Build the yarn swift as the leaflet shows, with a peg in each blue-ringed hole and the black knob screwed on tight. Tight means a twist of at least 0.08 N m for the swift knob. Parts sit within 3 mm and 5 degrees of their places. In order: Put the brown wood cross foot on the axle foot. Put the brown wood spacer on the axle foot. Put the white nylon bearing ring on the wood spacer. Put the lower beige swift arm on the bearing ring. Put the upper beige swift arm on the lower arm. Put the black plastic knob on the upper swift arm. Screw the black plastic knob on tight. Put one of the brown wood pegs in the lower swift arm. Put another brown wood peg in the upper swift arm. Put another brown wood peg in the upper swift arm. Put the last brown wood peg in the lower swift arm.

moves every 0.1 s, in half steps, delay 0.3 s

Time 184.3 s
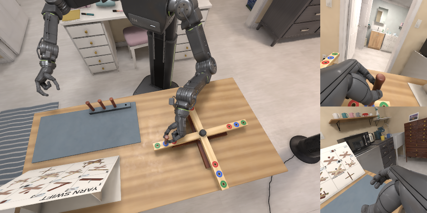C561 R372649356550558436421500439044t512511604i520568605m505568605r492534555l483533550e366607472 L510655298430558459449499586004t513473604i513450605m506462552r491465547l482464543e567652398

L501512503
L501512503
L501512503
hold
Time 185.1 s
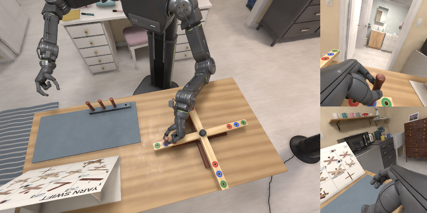C561 R372649356550558436421500439044t512511604i520568605m505568605r492534555l483533550e366607472 L510660298430558459449499586004t513473604i513450605m506462552r491465547l482464543e566654400

Lt500499500i500501500r500499500
Lt500501500i500499500r500501500
Lt500501500i500499500r500501500
Lt500502500i500498500
Lt500502500i500498500
Lt500505500i500495500m500501502r500500502l500501502
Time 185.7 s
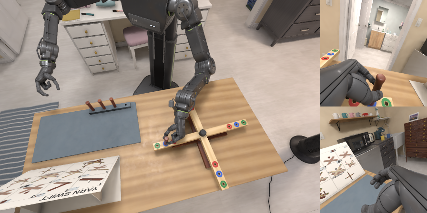C561 R372649356550558436421500439044t512511604i520568605m505568605r492534555l483533550e366607472 L510660298430558459449499586007t513475605i513448606m506462552r491465547l482464543e566654400

Lt500504500i500495500m500501503r500501505l500501503
Lm500501506l500501503
Ll501502503
Lm500500505r500500502l501502503
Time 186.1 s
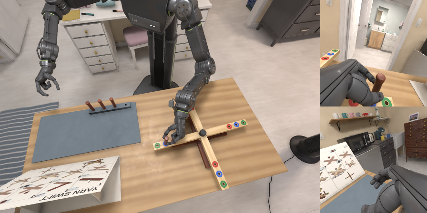C561 R372649356550558436421500439044t512511604i520568605m505568605r492534555l483533550e366607472 L510660298430558459449499586012t513478605i513445606m506462553r491465548l481465544e566654400

Lm500500504l501501503
L505494504t500502500i500497500m500501503r500500502l500500502
L519484513m500500502r500500502
L532470524l500500501
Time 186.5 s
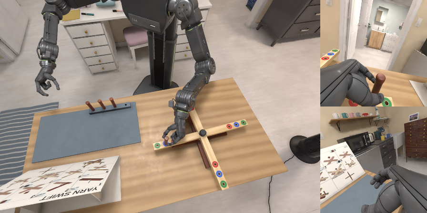C561 R372649356550558436421500439044t512511604i520568605m505568605r492534555l483533550e366607472 L510660298430558459449499586014t513480605i513442606m506463560r492466553l482467548e566654400

L541458538r500500501
L535458551e549484524
L508466560e532496529
L471480573e507514528
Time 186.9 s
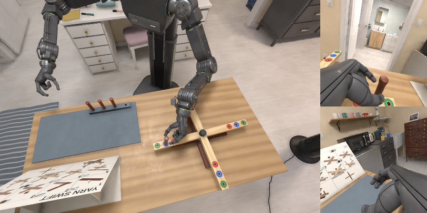C561 R372649356550558436421500439044t512511604i520568605m505568605r492534555l483533550e366607472 L513657300430558459449499586017t513481605i513439606m506463562r492466555l482467549e568653401

L431496584e477532528
L401510592500504500500e457544529
L382518597499508502500e445548527
L372520600499514502500
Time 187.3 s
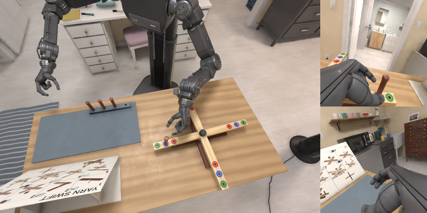C561 R372649356550558436421500439044t512511604i520568605m505568605r492534555l483533550e366607472 L513653309430558458449499586018t513482605i513439606m506463562r492466555l482467550e574652406

L369520601499520502500
L368520601499524502500
L368520601499524502500e438534524
L368522599499526502500e436532524
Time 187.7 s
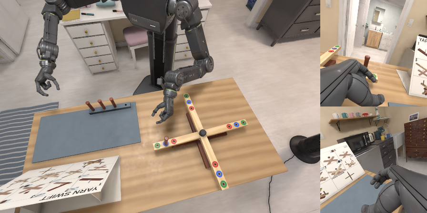C561 R372649356550558436421500439044t512511604i520568605m505568605r492534555l483533550e366607472 L495656324428558461452500588018t513482605i513439606m506463562r492466555l482467550e567660410

L368522599499526502500e435528521
L371524596499528502500e435526521
L379524588499526502500e436522517
L391526571499524502500
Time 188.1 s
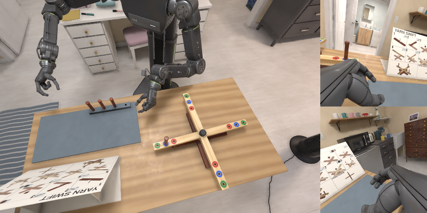C561 R372649356550558436421500439044t512511604i520568605m505568605r492534555l483533550e366607472 L474659340424557471464500593018t513482605i513439606m506463562r492466555l482467550e557666414

L412526549499518502500
L437522528499514502500
L465514513
L485506505
